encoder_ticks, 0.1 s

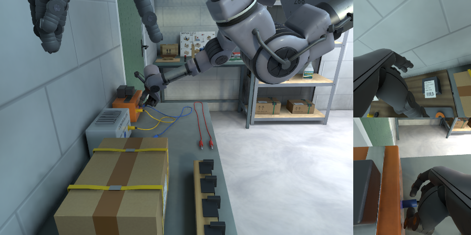R joints 5 39 54 10 -61 143, 363 -726 40, 51 -15 -85, -71 -63 -31, 11, tips 15 28 109, 22 65 109, 5 44 70, -11 41 63, -27 38 57. L joints 51 -20 97 -21 -110 -2, 603 156 474, 0 0 -100, -100 0 0, 96, tips 15 12 123, 26 -105 124, 5 -106 125, -16 -106 122, -40 -102 103. Torso joints 583. Base. Camera 640 465 498, -34 -85 -40, -93 38 -2
2106,2488,2664,2162,1359,3671,11,15,28,109,22,65,109,5,44,70,-11,41,63,-27,38,57,2628,1822,3151,1814,792,2020,96,15,12,123,26,-105,124,5,-106,125,-16,-106,122,-40,-102,103,583,0,0,2048

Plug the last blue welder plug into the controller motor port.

2045,2516,2751,2190,1329,3694,10,15,29,109,22,64,110,5,44,74,-12,41,66,-27,38,59,2628,1821,3151,1813,791,2020,96,15,12,123,26,-105,124,5,-106,125,-16,-106,122,-40,-102,103,583,0,0,2048
